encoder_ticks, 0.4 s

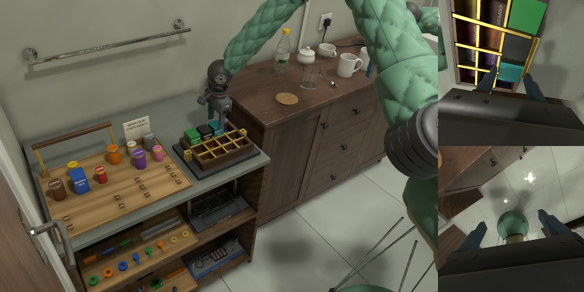R joints 83 44 -78 123 -91 99 -102, 632 -116 1018, 0 0 -100, 0 -100 0, 110. L joints 121 -6 145 108 68 34 -148, 698 506 849, 6 4 -100, 95 32 6, 57. Torso joints 648. Base. Camera -303 789 1609, 73 -22 -65, -26 -96 3
2994,2547,1161,3444,1016,3170,891,110,3426,1982,3698,3278,2817,2435,367,57,648,0,0,2048

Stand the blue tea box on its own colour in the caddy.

2994,2546,1161,3443,1016,3171,890,110,3437,1977,3626,3277,2802,2504,521,60,648,0,0,2048
